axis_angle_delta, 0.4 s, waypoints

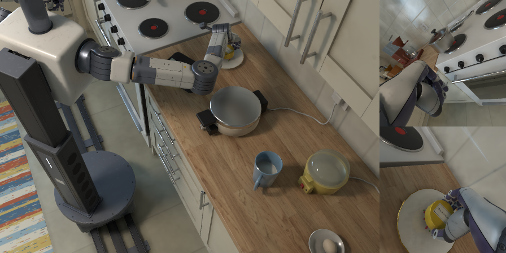R 622 -477 46, -1 0 -100, 99 -12 -1, 64, tips 15 11 124, 21 90 125, 3 90 125, -12 85 122, -27 86 109. L 468 333 107, 25 -7 -97, -93 25 -26, 0, tips 21 -44 80, 17 -48 125, 6 -43 74, -10 -40 66, -22 -38 60. Base. Camera -638 -867 1291, 52 24 -82, 43 -90 1

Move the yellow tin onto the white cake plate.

right position: -0.1 -0.1 -1.5; rotation: -0.60 -0.78 -0.19 0.4; gripper: 5.0; thumb: 0.1 1.6 -0.1; index: 0.0 -1.1 0.0; middle: 0.0 -0.6 0.0; ring: 0.0 0.0 0.0
left position: -0.1 0.0 0.0; rotation: -0.52 -0.84 -0.13 0.1; thumb: 0.0 0.0 0.0; index: 0.0 0.0 0.0; middle: 0.0 0.0 0.0; ring: 0.0 0.0 0.1; little: 0.0 0.0 0.0
base: 0.0 0.0 0.0
